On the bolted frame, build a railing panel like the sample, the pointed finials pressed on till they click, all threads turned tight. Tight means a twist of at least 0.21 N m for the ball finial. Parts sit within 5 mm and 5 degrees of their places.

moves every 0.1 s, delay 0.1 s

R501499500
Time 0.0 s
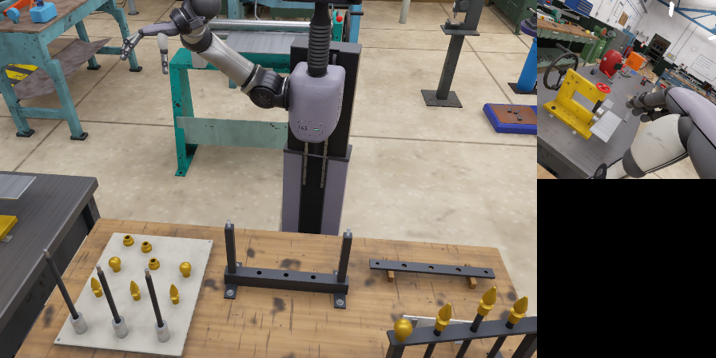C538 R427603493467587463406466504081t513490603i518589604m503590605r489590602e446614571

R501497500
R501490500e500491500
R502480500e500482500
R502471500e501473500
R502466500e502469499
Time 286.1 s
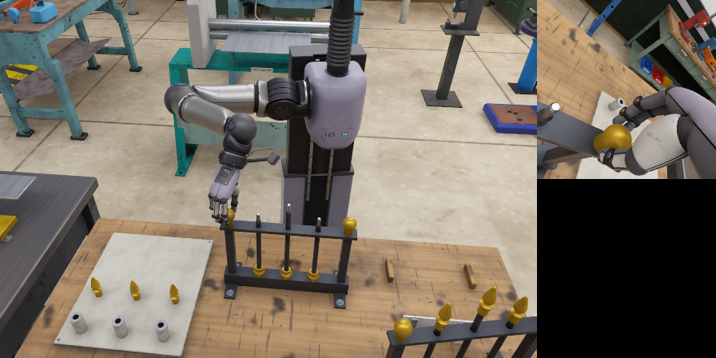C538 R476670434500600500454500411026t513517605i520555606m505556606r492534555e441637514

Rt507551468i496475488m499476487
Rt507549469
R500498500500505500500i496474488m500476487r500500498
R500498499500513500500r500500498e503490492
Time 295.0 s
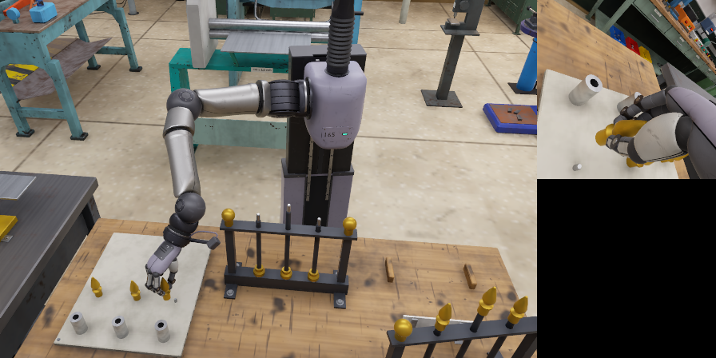C538 R439705410498599490429491430009t513532604i519554605m503552603r492534556e446635501

R531436494484511501500
R540439500485510501500e500492504
R547443506487510500500
R552447510489509500500
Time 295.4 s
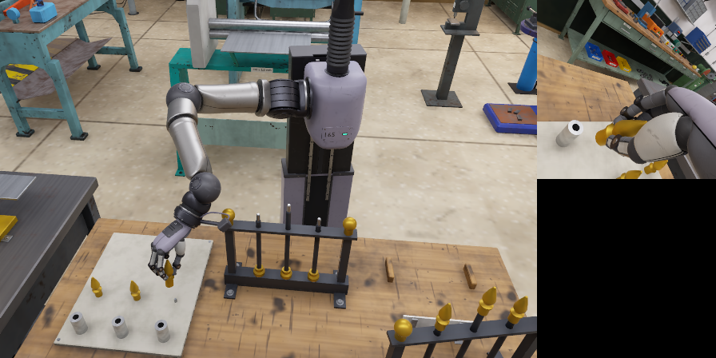C538 R445687407494597475422480440009t513532604i519554605m503552603r492534556e445632503

R555450513491508499500
R557455516494507499500
R559458518496507499500
R561461519498506499500
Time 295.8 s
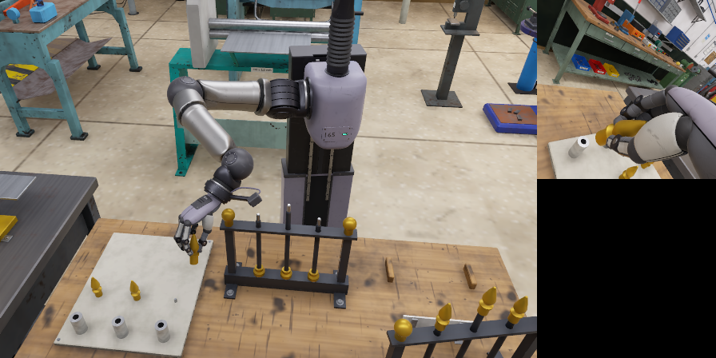C538 R463669409491593464416473452009t513532604i519554605m503552603r492534556e447626501

R563464520501506498500
R564467521503505498500
R565469522506505498500
R566473522508504497500e537469477
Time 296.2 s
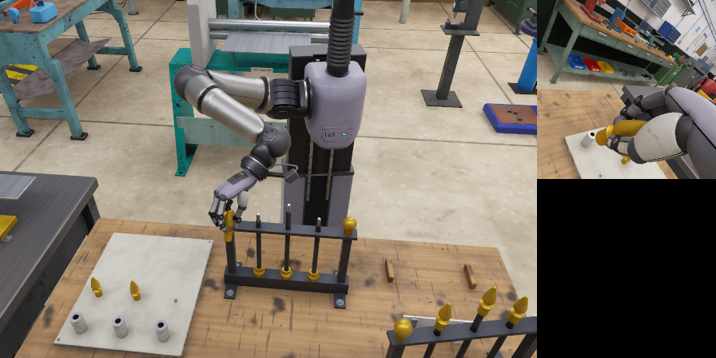C538 R482658415490593463413474458009t513532604i519554605m503552603r492534556e455616496

R567476522510503497500e541470478
R568481522512502497500e547467481
R569484522514502497500e554463485
R570492521515501497500e557465487
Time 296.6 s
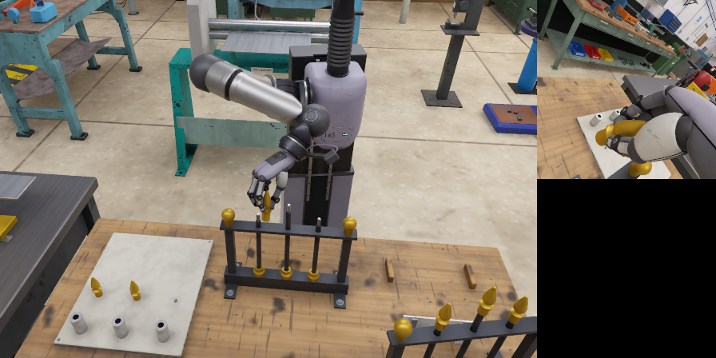C538 R502650422492596473411481459009t513532604i519554605m503552603r492534556e467605489

R568500520516501496500e558472488
R557513516515500497500e550482488
R542523511513500497500e538493487
R525526506509500498500
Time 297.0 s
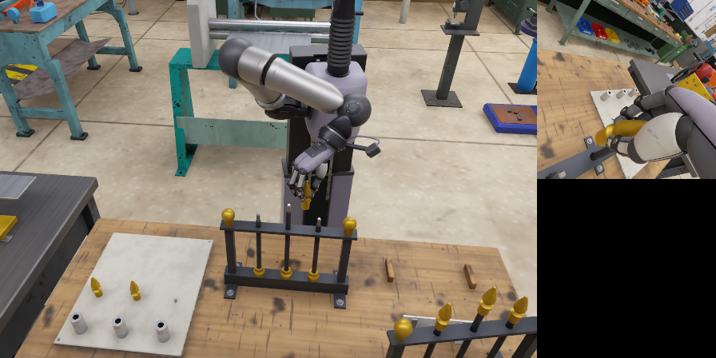C538 R523649428495599489410491458009t513532604i519554605m503552603r492534556e485596485

R513523503506500498500
R505515501
hold
hold
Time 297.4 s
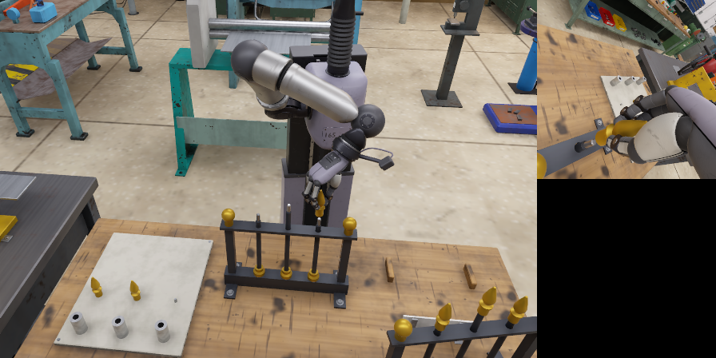C538 R529657430497600497410496458009t513532604i519554605m503552603r492534556e490596481

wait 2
R501500501
hold
R502502501500500501500
R502504501501500502500
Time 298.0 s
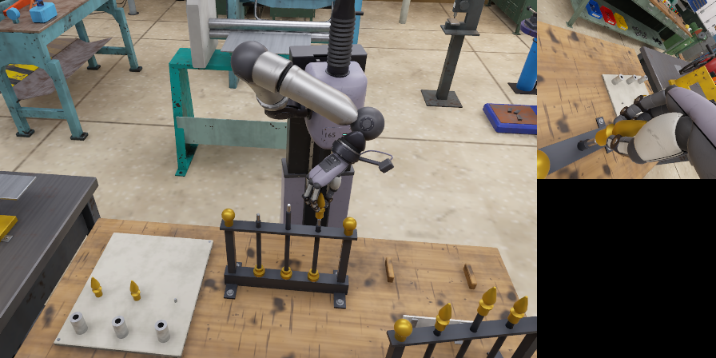C538 R529658430497600497410497457009t513532604i519554605m503552603r492534556e490597481

R502507501
R501510501
R501514501
R501518501
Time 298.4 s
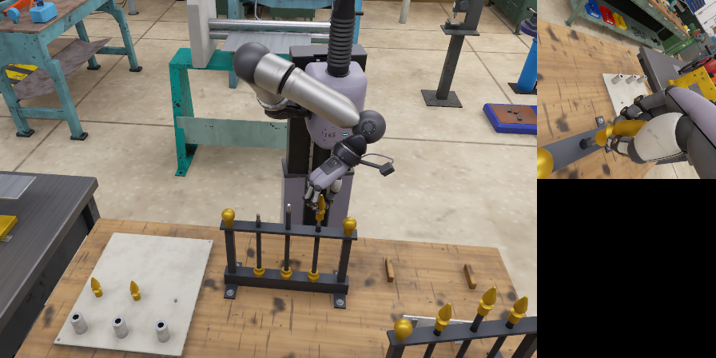C538 R530660430496600498410496457009t513532604i519554605m503552603r492534556e492597480

R501520501
R501520501
R501517501
R501519501m500496499
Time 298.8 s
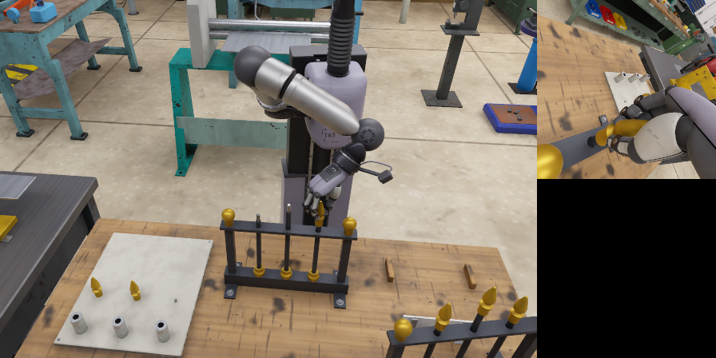C538 R530664430496600498410495457008t513532604i519554605m503552603r492534556e492598478

R500517499t500512496
R500512499i499494498
R500503499i499493498
R500495499
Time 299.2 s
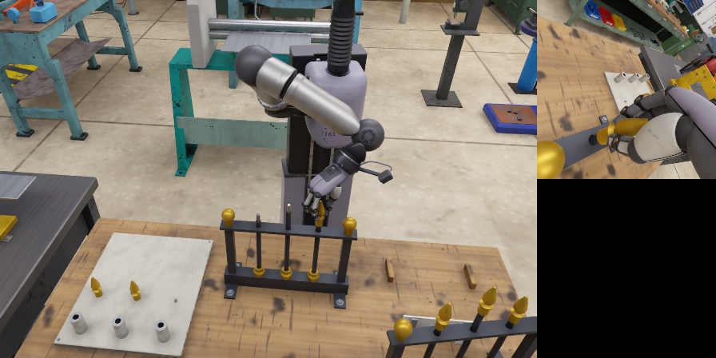C538 R530665430495600496410494458008t513534604i519555605m502553602r492534556e492599478

R500490499m501497500
R500487500
R500487501
hold
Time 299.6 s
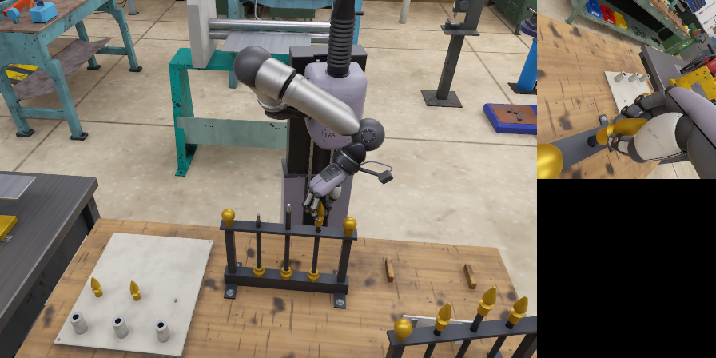C538 R530664430496600499410495457008t513534604i519555605m503553603r492534556e492598479

R501494501
hold
hold
hold
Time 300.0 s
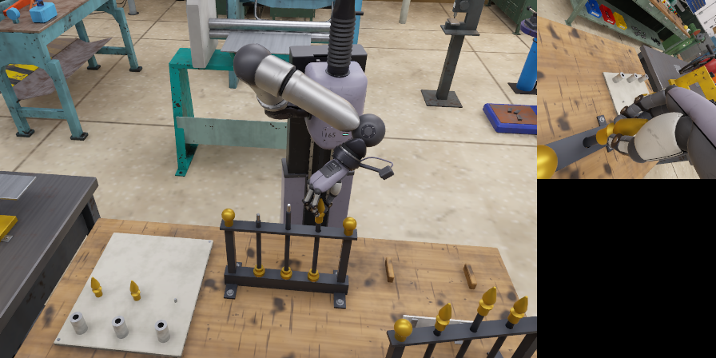C538 R530662430496600499410496457008t513534604i519556605m503553603r492534556e492598479

R501499502
R501501501
R501504501
R501507501
R501507501
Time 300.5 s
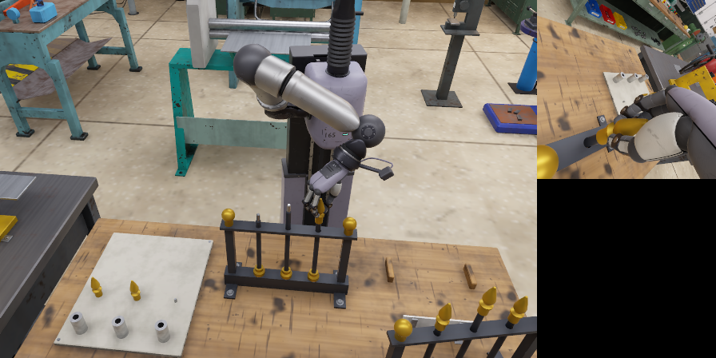C538 R530662430496600499410496457008t513534604i519556605m503553603r492534556e492598479

R500505501
hold
hold
hold
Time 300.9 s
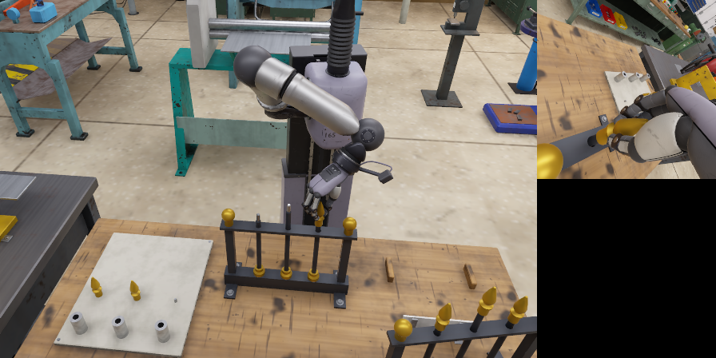C538 R530664430496600498410496457008t513534604i519556605m503553603r492534556e492598479

hold
Rt500506498i499496499m500498499
R501499501t500501500i500501500m500499500
Rt500498500i500502500m500502500
Rt500497500i500503500m500503500
Rt500496500i500504500m500504500
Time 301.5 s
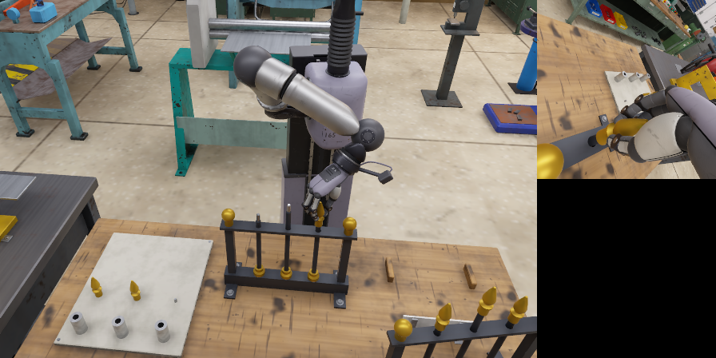C538 R530664430496600499410496457010t513533605i519557605m502554603r492534556e492598478

Rt500487500i500508500m500509501
Rt499483500i500509500m501512502
Rt499487500i500505500m502509502
Ri501500500m502502501
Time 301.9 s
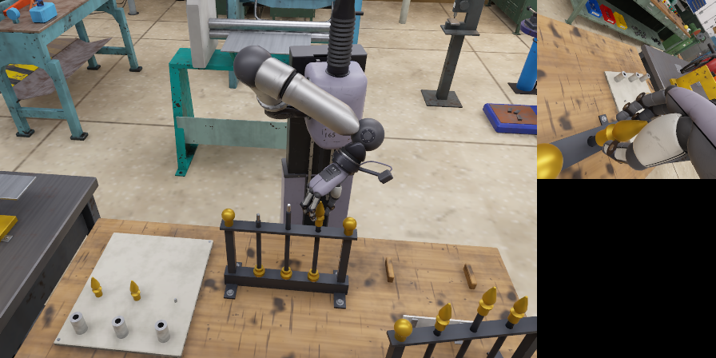C538 R530664430496600498410495457029t513522605i519564605m503562604r492534556e492598479

Ri501497500m502498500
R501499501m501497500
R501492501
R501484501
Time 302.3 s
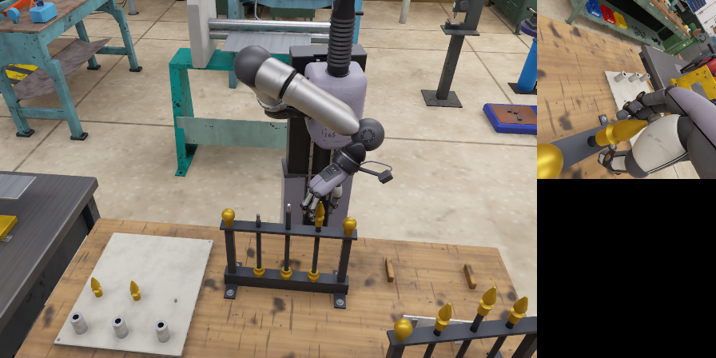C538 R530664430496600498410495457036t512515605i520564605m505564605r492534556e492598479

R501475501
R500468501
R496464501497500501500
R489462500494501502500
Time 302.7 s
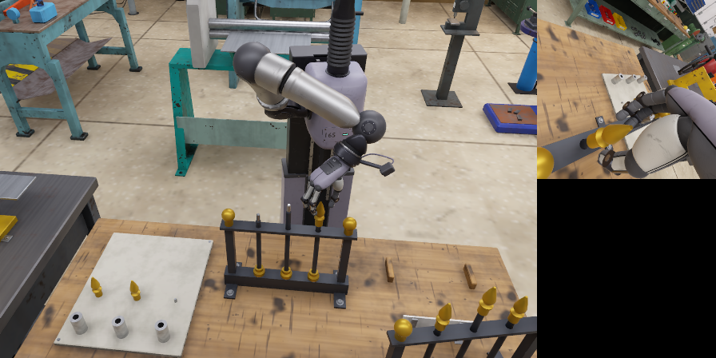C538 R530658430496600498410495457036t512515605i520564605m505563605r492534556e492597480

R474468497490502503500
R458476494487502504500
R443489491485502505500
R434500490484502505500
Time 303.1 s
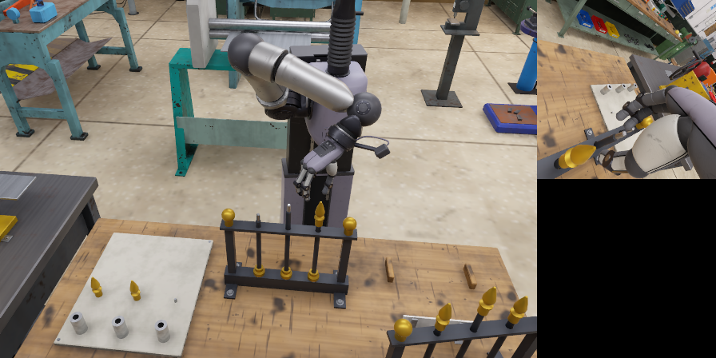C538 R523648429493599490409490459036t512515605i520564605m505563605r492534556e487593486

R430510490485503504500
R430517490486503504500
R431522491487503503500
R433525491489502503500
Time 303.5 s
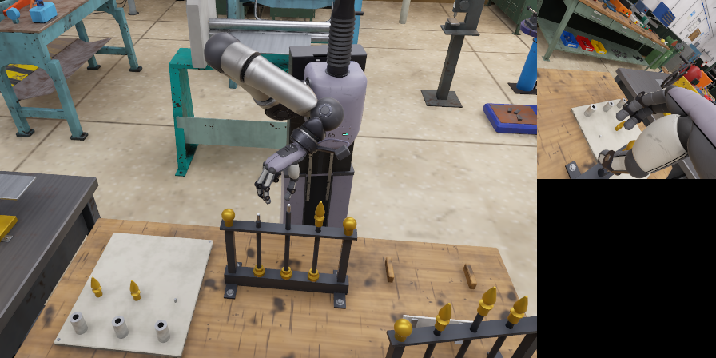C538 R505649425489596476409480464036t512515605i520563605m505563605r492534556e473597493

R434529492491502502500
R435532493493502501500e459536519
R435535494496502500500e462539519
R436537495499502499500e465541519
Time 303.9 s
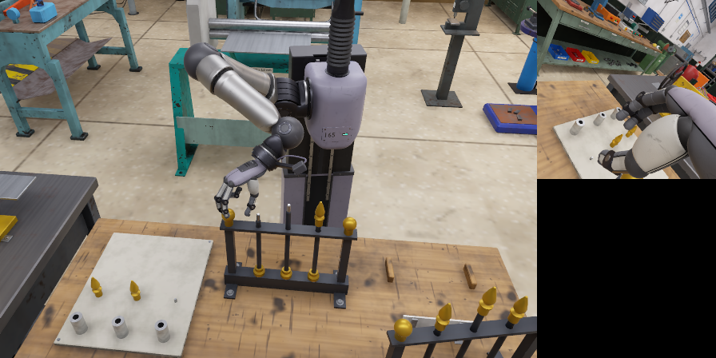C538 R483656422486593465409474469036t512515605i520563605m505563605r492534556e459606499

R437539496501502499500
R439541496503502498500
R440543496506502497500
R441544496508502496500
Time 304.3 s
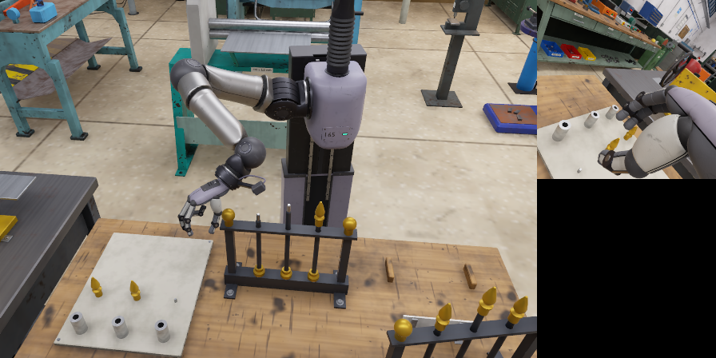C538 R460670420486593465408475471036t512515605i520563605m505563605r492534556e449618505

R441546497510502496500
R442547497512502495500
R442547497514502495500
R444547497515502494500
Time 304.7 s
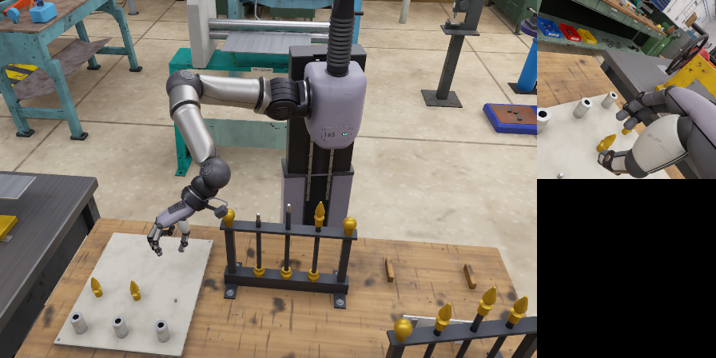C538 R444682419490596473406482471036t512515605i520563605m505563605r492534556e446626507

R447546497516501494500
R452544497515501494500
R462538497512501496500
R473531497509501497500
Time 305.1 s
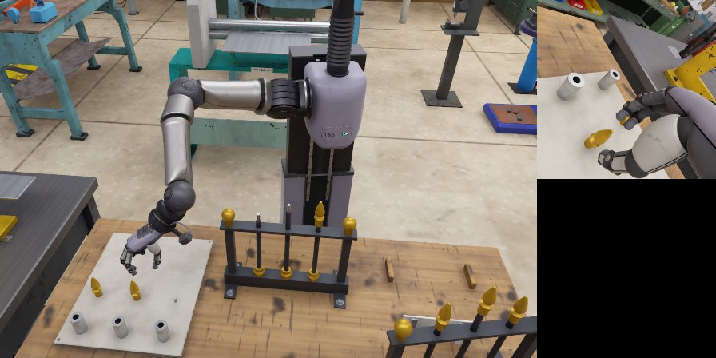C538 R425699419497600492405495470036t512515605i520563605m505563605r492534556e448627500

R484526499
R493523500503500499500
R498523501
R500523500
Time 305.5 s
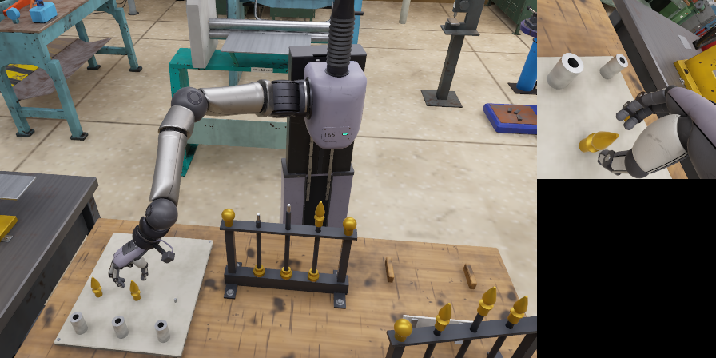C538 R417709418500600500404500471036t512515605i520563605m505563605r492534556e451630493

R501522500
R501520501
R501513501
R501507501
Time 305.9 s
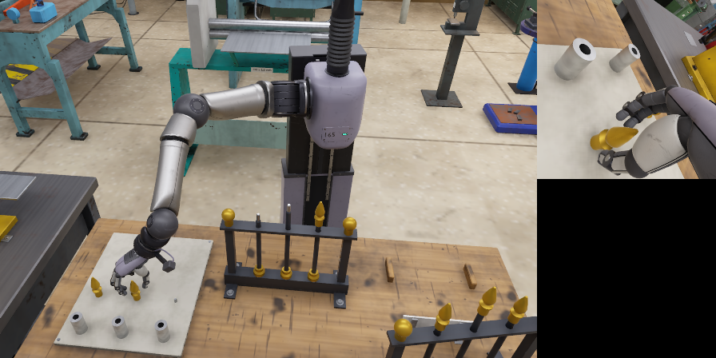C538 R417716418500600500404500471036t512515605i520563605m505563605r492534556e452633490

hold
hold
hold
Rt501507500i497496500m498495500
R501499501t501510500i499496500m498496501
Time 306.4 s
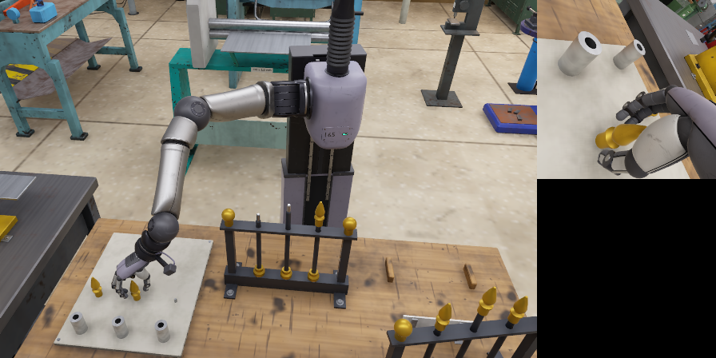C538 R417718418500600500404500471036t512515605i520563605m505563605r492534556e453634489

Rt501512500i499493499m498493498
Rt501512499i500493499m500492497
Rt502512498i500493499m500492497
Rt502513497i500494499m500494498
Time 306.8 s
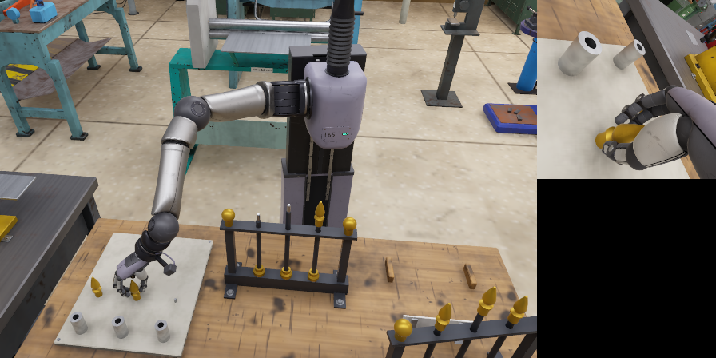C538 R417718418500600500404500471018t513526605i519557604m503556604r492534556e453634489

Rt501515496i499494499m500494499
Rt500516495i499494498m500494498
Rm501494498
Rt498516494
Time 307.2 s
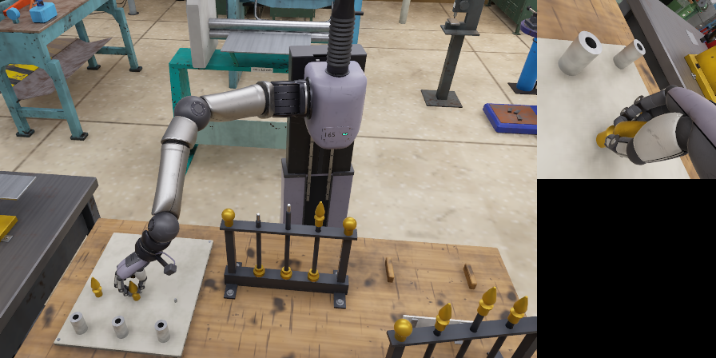C538 R417718418500600500404500471009t515532604i518554604m503553603r492534556e453634489

Rt497516494
hold
hold
R500492500
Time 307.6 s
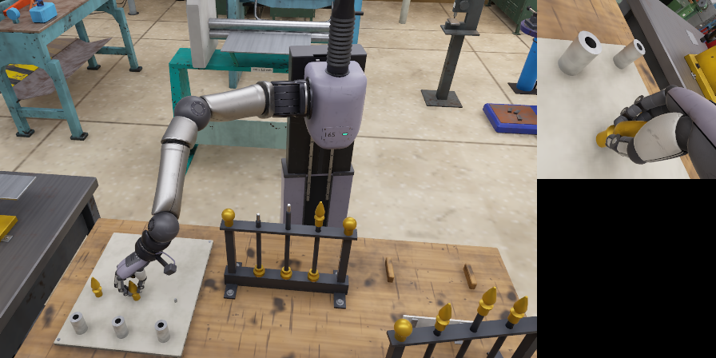C538 R417718418500600500404500471009t514532604i518554604m503554603r492534556e453634489

R501483501499500501500
R504470503496499503500
R511460506492498505500
R523452509487497507500e479489544
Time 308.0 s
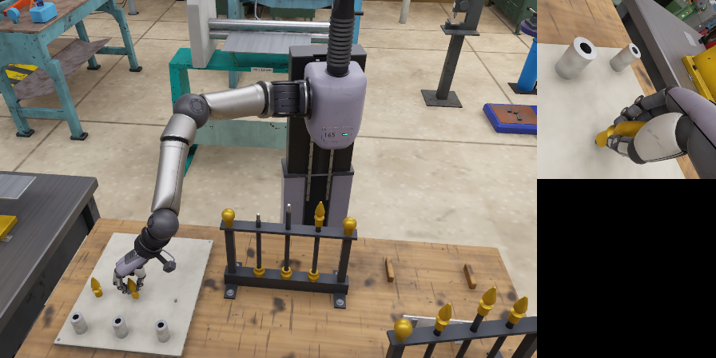C538 R417715418499600499404499471009t513533604i519554604m503554604r492534556e452632491

R536447510484496509500e477497551
R547444508482496510500
R552443503483496510500
R553442497485496509500
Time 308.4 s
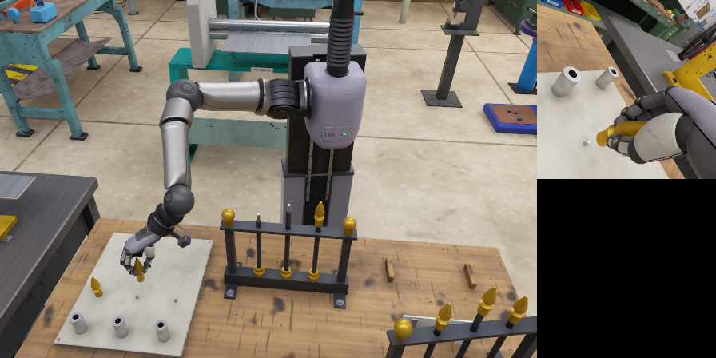C538 R423702421492599487406489469009t513533604i519554604m503555604r492534556e445630505

R552442493488497508500
R551442492491497507500
R551443492494497505500
R554446495498497503500
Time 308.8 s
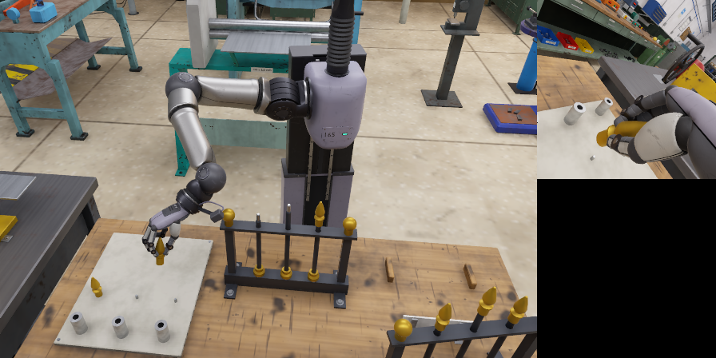C538 R441682419483594470409473468009t513533604i519554604m503555604r492534556e445626508

R557449500501497501500
R561455506505498500500
R564461513507498498500
R566468519510498496500e524470489
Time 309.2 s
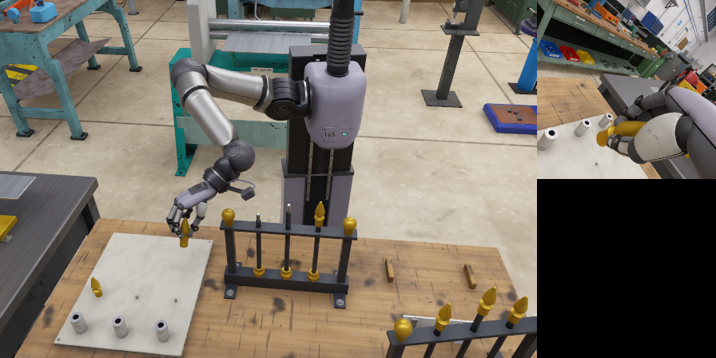C538 R458666418481593469411471466009t513533604i519554604m503555604r492534556e451615504

R566475524513498495500e523474489
R565481528515498493500e524476489
R563487530517498493500e524478489
R555493528515498493500
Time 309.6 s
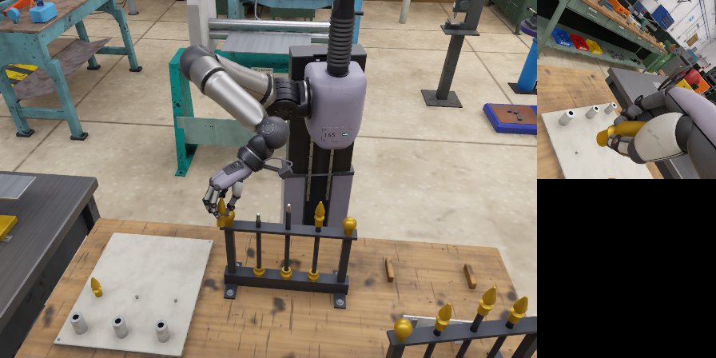C538 R478657424486597480410479461009t513533604i519554604m503555604r492534556e459605501

R544498524513499494500
R529504517509499496500
R517508510506500497500
hold
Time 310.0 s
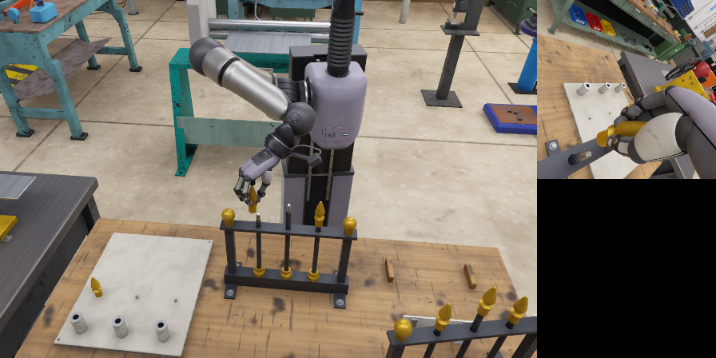C538 R493656432493600494410491457009t513533604i519554604m503555604r492534556e464601498

R504504502501500499500
R502501501
hold
hold
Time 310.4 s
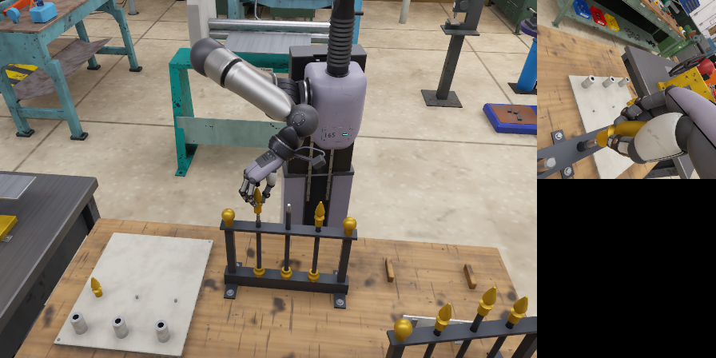C538 R495658433494600496410493457009t513533604i519554604m503555604r492534556e465600497

R501500500
R501501500501500501500
R502503499502500501500
R502504499503500502500
R503507499503500502500
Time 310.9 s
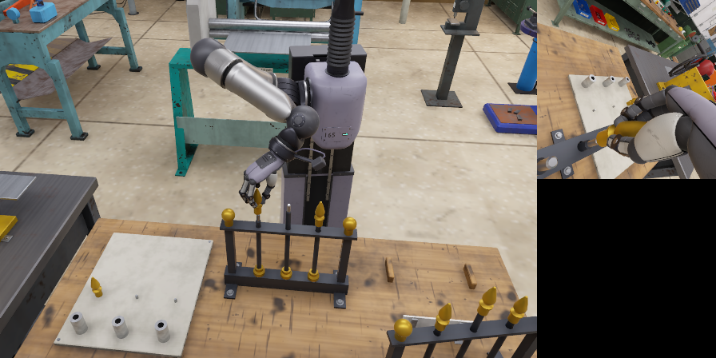C538 R495659433494600497410493457009t513533604i519554604m503555604r492534556e465601496

R502510500
R502514500
R501517501501500500500
R501519501
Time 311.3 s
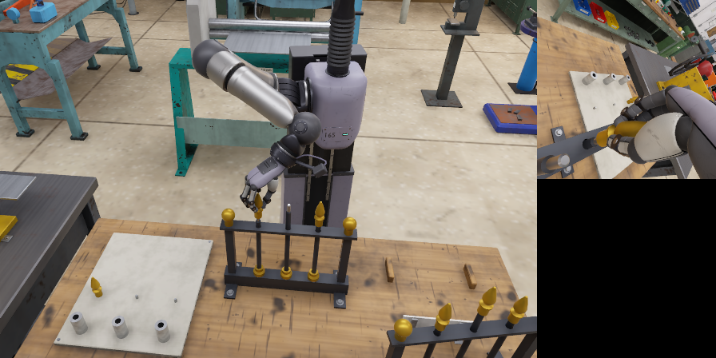C538 R495662433492600499410493457009t513533604i519554604m503555604r492534556e467601494

R501520501
R501518501
R500520501m500495499
R500517500i500496499
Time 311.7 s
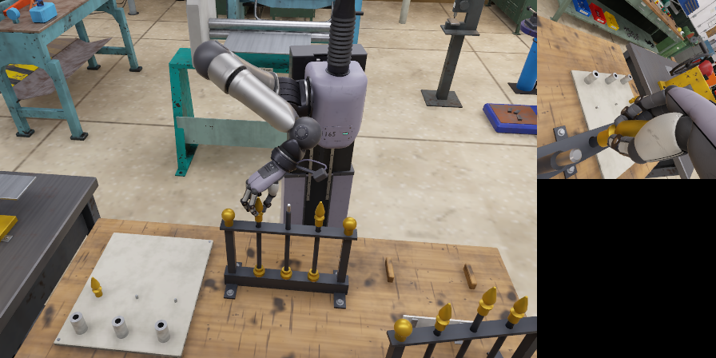C538 R496665433492600498410492457009t513533604i519555604m503555603r492534556e467601493

R499513500t500510497
R499504500t500509497
R499495500
R499490500m501496500
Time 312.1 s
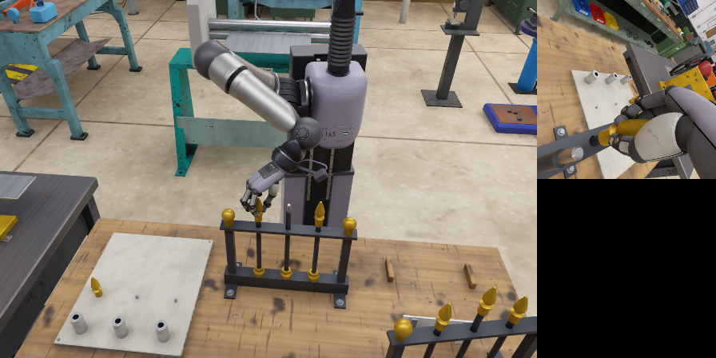C538 R496665433492600499410492457009t512535604i519556604m503557603r492534556e467601493

R500487500
hold
hold
hold
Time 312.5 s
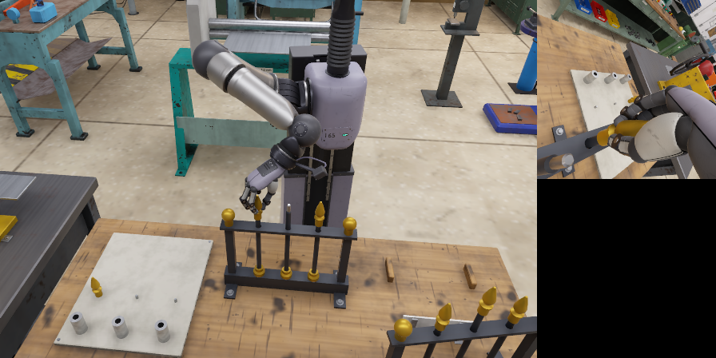C538 R495663433493600500410493457009t513534604i519554604m503557604r492534556e467601494

Ri500497499
hold
hold
R501499501
R501500501
